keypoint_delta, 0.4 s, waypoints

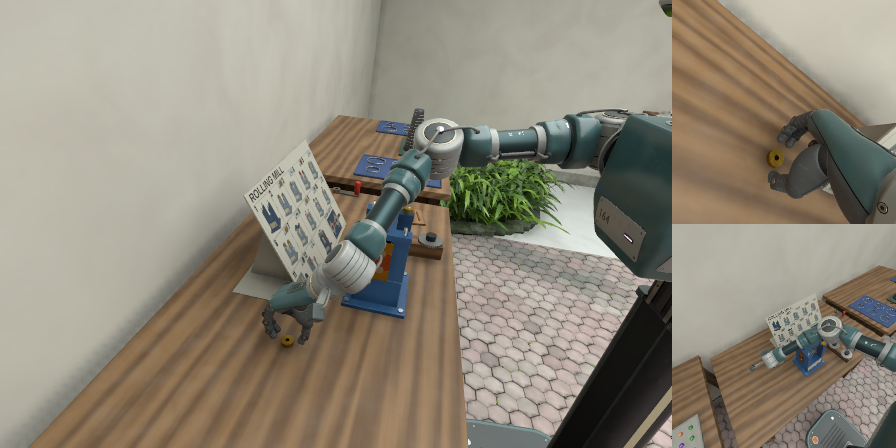R -53 571 547, 0 100 2, -94 -1 33, 42, tips 15 18 124, 24 75 126, 6 75 125, -10 40 66, -21 39 59. Base. Camera 1362, 4 49 87, 100 -8 0

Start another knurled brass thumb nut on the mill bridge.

R501515500504500498495500501t500500500i500499500r500500500l500500500 B500500500
